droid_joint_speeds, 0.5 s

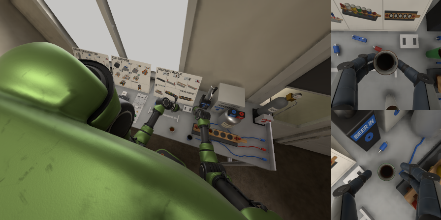R joints -29 11 71 12 -37 125, 591 24 105, 42 -17 -89, -38 -92 0, 63, tips 0 -41 146, 12 40 147, -12 40 147. L joints 9 -11 102 42 -68 75, 499 220 140, 44 10 -89, 21 -98 0, 40, tips 0 29 145, 12 -29 146, -12 -28 146. Torso joints 785. Base. Camera 85 37 990, 37 25 -89, 57 -82 0

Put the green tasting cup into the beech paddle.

[0.00, 0.02, -0.14, 0.04, 0.12, -0.04, 0.49, 0.000, 0.000, 0.000, 0.000, 0.000, 0.000, 0.000, 0.000, 0.000, 0.00, 0.00, 0.00, 0.00, 0.00, 0.00, 0.80, 0.000, 0.000, 0.000, 0.000, 0.000, 0.000, 0.000, 0.000, 0.000, 0.000, 0.000, 0.000, 0.000]
